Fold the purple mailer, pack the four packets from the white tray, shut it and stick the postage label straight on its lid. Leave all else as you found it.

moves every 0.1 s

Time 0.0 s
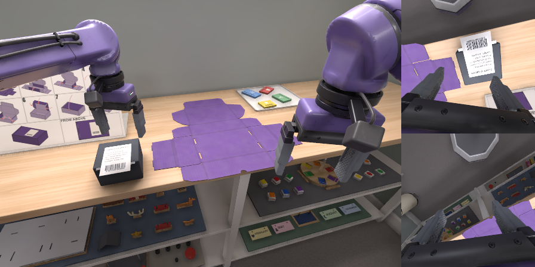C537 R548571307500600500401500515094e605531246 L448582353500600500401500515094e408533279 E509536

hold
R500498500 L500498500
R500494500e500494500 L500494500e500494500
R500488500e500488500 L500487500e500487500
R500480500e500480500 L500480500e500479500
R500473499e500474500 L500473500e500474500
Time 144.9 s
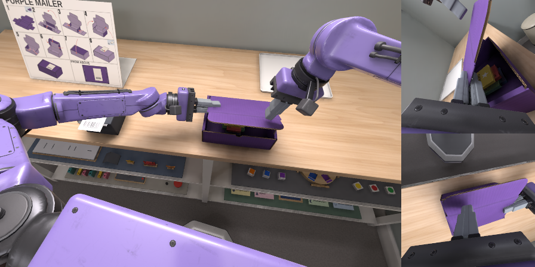C560 R545608322474596503404474511000e616552259 L515626343598518507488587452008e392586302 E516559

R436507501500500495500e459487537
R436512504500500496500e456491537 L499501500501500499500
R439516505e457496534
R454520499e469501524
R472524492e485505513 L500500500
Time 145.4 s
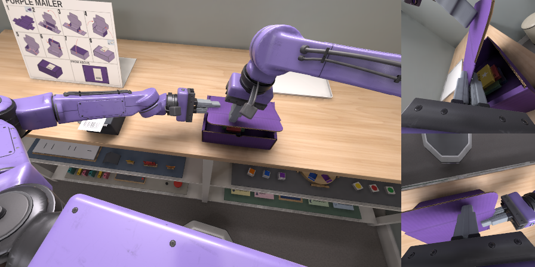C560 R521613323480598502403480511000e600549272 L515626343598517506488587453008e392586301 E516559

R488526486e497507505
R495528484e503509502
R498529490501500501500e503511503 L502498501
R499531499502500500500e501513505
R501529511505500500500e500514506
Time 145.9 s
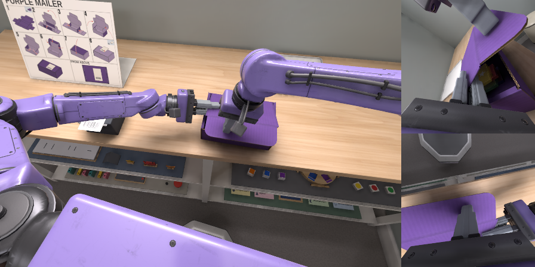C560 R518622320480598505403479511000e599551274 L514627343598518506487588454011e392586301 E516559

R503527520506500499500e498514507
R504521527507500499500e495513508
R505514530506500499500e495511507 L502496498499500499500
R504511524 L501500496502500499500
R503509514503500500500 L500504495506501499500
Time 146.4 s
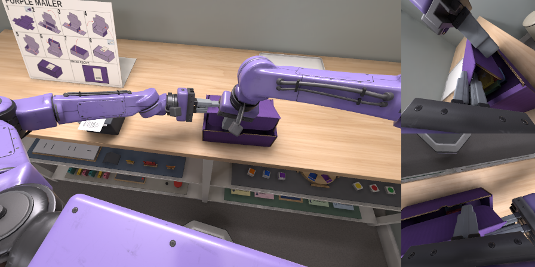C560 R519629328481597511403480509000e598555276 L514626344598517508488588454008e392586301 E516559

R502509506 L500506494509501498500
R502509501 L500508493510501498500
R502509497 L500509492512502498500
R501506492 L500510491512502498500
R500494485
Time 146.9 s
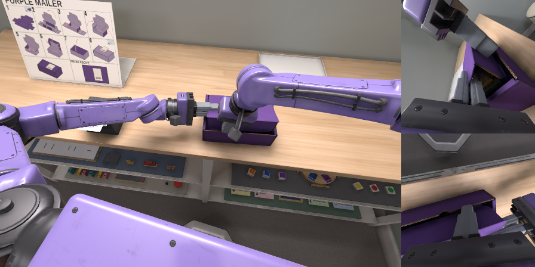C560 R519633327481597512403479509000e598557277 L514628343598514511490593465008e391590299 E516559

R499479481e508486490 L500506494506502499500
R500467486e507483489
R501461498e503484492
R504469517e497492499
R507482532499500500500e493501505
